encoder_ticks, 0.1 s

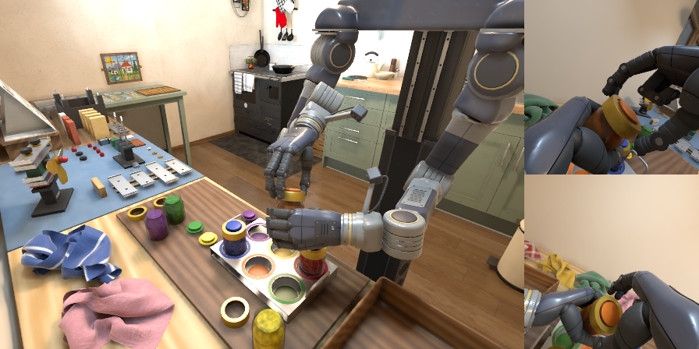R joints 22 23 -71 123 -12 -79 51, 435 27 235, 33 29 -90, 92 10 37, 67, tips 15 5 124, 24 87 126, 6 87 125, -10 42 61, -22 40 55. L joints 82 -15 -68 99 68 -68 -23, 452 9 175, 5 -92 -38, -95 7 -31, 17, tips 15 -28 122, 22 -64 124, 4 -57 122, -13 -60 120, -28 -63 109. Torso joints 640. Base. Camera 757 375 524, -52 -72 -47, -81 59 0
2301,2304,1241,3446,1917,1148,2624,67,15,5,124,24,87,126,6,87,125,-10,42,61,-22,40,55,2980,1875,1279,3173,2816,1273,1787,17,15,-28,122,22,-64,124,4,-57,122,-13,-60,120,-28,-63,109,640,0,0,2048

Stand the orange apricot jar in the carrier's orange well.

2500,2350,1142,3448,2162,1319,2332,66,15,6,124,24,87,126,6,88,125,-10,40,64,-21,40,57,2981,1877,1277,3174,2814,1274,1790,2,18,-54,114,21,-53,121,4,-57,122,-12,-56,119,-28,-63,109,640,0,0,2048
